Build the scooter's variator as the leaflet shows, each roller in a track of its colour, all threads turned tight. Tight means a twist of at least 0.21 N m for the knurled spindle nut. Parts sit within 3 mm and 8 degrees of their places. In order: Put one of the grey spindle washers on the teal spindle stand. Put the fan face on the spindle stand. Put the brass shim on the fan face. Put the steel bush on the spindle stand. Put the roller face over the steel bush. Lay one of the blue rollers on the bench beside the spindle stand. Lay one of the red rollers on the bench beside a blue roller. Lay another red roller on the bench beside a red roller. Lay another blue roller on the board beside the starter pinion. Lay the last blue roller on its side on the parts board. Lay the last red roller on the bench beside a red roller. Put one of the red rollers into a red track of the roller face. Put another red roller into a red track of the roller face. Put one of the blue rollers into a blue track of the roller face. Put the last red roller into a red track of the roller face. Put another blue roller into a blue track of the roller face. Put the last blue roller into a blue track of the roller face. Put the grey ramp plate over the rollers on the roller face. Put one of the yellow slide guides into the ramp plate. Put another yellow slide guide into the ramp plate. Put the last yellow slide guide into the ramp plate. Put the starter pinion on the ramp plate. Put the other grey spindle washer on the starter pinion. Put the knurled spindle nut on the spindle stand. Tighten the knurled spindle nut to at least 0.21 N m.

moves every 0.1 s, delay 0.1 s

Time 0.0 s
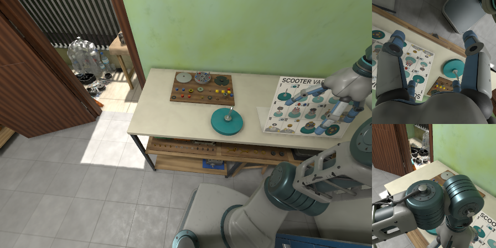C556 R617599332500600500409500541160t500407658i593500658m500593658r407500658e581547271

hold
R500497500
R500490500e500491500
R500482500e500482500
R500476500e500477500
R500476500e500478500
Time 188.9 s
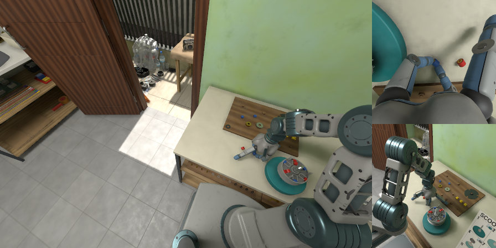C556 R595682326500600500473500596011t500485658i624500638m500515658r376500638e592557284

Rt500505498i494500506
Ri493500506m500493497r507500506
Rr507500505
hold
hold
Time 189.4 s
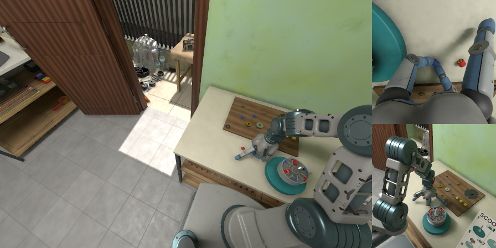C556 R595682326500600500473500596010t500486658i616500645m500515658r387500647e592557284

R500493500i498500501r505500503
R500484498500499500500r505500503
R502474489499494501500i497500502
R504467478499488502500i494500504r503500502
R507463464499480503500i493500504
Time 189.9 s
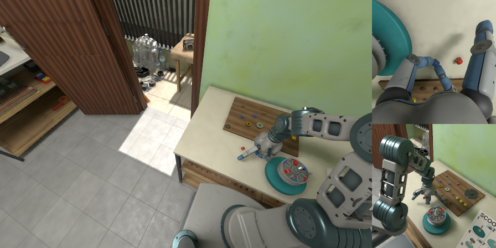C556 R596672321499600500465500594010t500486658i613500647m500515658r392500650e593552274

R510463454498474504500
R517464453497471505500
R525464456496470504500
R534465464495470503500
R539468471495471503500
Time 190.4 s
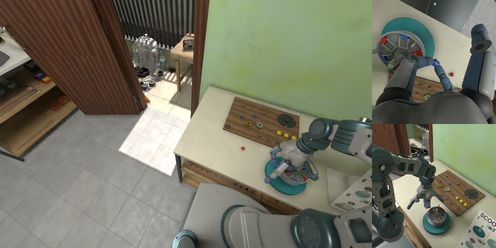C556 R606652299494600494424500564010t500486658i607500650m500515658r393500651e593548246

R538481478495475503500
R534496483496479502500
R522512490497487500500
R509522496
R502521499499499499500
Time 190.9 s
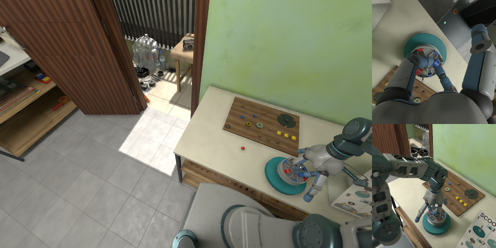C556 R620653291494599486408500538010t500486658i607500650m500515658r393500651e596548246

R500514500
hold
hold
R500500500
hold
hold
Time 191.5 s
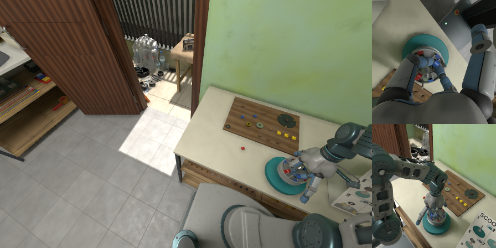C556 R620656291495599486408500538010t500486658i607500650m500515658r393500651e597549248

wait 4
R500503500
R501507501500499500500
R501508501
R500506500
R500503500
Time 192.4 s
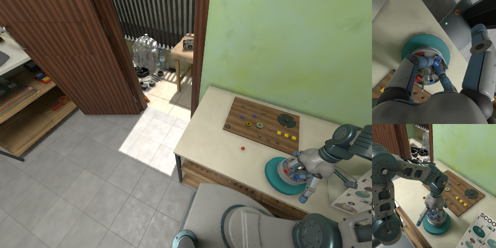C556 R620659291495599486407500537010t500486658i607500650m500515658r393500651e597549250

R500501500
hold
hold
Rt500503498i500500501m500494497
R500499500t500501499i500500501m500498499
Rt500499500i499500500m500501500
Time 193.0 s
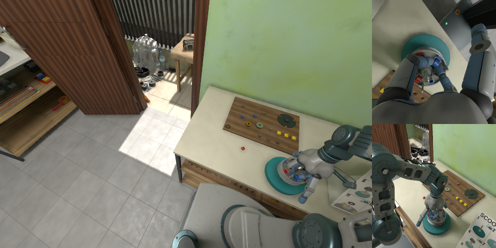C556 R620659291495599486407500537011t500485657i608500651m500515658r393500651e597549250

Rt500497500i500500499m500503500
Rt500496500i500500499m500504500
hold
hold
Rt500498500m500502500
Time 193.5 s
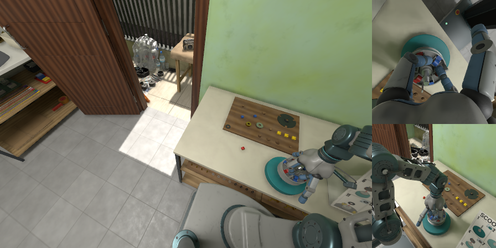C556 R620658291495599486407500537018t500482657i607500650m500518658r393500651e597549250

Rm500502500
hold
Rt500499501m500502500
Rt500499501m500502501
hold
Rm500502501
Rt500498501
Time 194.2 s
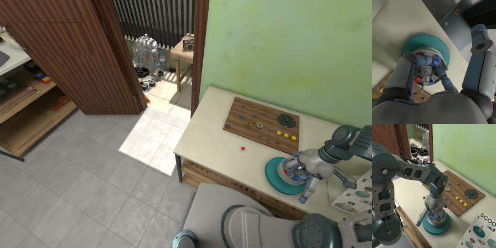C556 R620658291495599486407500537020t500481657i607500650m500519658r393500651e597549250

Rm500502501
R500495501
R500488501
R499476501500501500500m500501500
R496468503500503500500t500501499i507500496m500499499r493500495
